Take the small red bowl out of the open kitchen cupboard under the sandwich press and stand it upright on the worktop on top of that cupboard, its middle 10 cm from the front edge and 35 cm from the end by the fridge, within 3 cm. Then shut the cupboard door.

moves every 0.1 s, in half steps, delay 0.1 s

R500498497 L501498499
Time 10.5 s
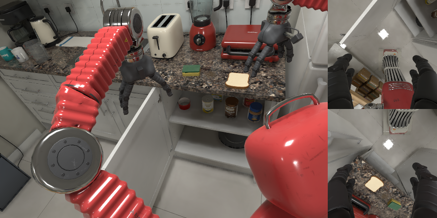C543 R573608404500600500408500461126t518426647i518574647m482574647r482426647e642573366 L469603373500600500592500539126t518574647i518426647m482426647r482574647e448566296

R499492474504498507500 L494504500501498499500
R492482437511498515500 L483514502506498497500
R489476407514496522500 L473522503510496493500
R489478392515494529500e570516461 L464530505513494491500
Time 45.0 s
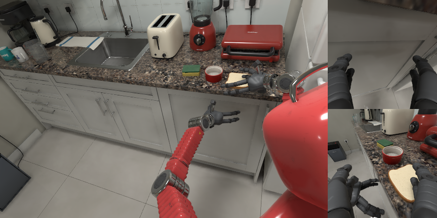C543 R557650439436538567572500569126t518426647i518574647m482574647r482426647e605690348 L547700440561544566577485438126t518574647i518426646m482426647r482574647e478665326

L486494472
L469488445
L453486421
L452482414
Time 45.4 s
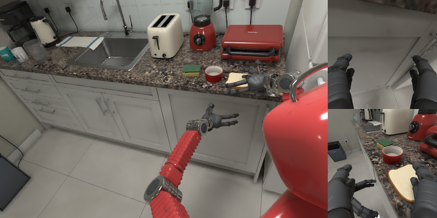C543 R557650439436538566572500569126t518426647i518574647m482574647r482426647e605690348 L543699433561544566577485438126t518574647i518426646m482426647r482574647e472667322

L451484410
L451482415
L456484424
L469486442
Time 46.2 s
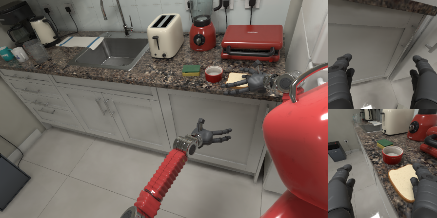C543 R557650439436538567572500569126t518426647i518574647m482574647r482426647e605690348 L529695409561544566577485438126t518574647i518426646m482426647r482574647e449672301

hold
hold
hold
hold
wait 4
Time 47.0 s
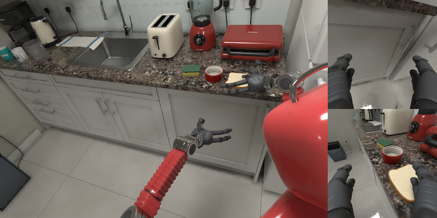C543 R557650439436538567572500569126t518426647i518574647m482574647r482426647e605690348 L529695409561544566577485438126t518574647i518426646m482426647r482574647e449672301

done
